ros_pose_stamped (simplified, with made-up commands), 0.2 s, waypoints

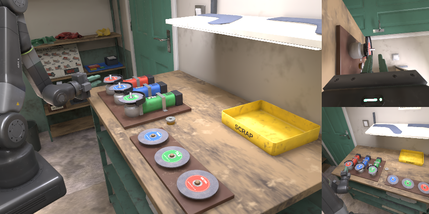R 510 140 120, 98 20 0, 0 0 100, 16. Base. Camera -54 -884 474, 62 67 -42, 71 -70 -7
pose: {position: {x: 0.5103, y: 0.1399, z: 0.1196}, orientation: {x: 0.448, y: 0.549, z: 0.545, w: 0.448}}
gripper: {position: 0.0160}
base: {forward: 0.0000, left: 0.0000, turn_left: 0.000}

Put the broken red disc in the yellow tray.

pose: {position: {x: 0.5242, y: 0.1424, z: 0.0958}, orientation: {x: 0.448, y: 0.548, z: 0.546, w: 0.448}}
base: {forward: 0.0000, left: -0.0001, turn_left: 0.000}
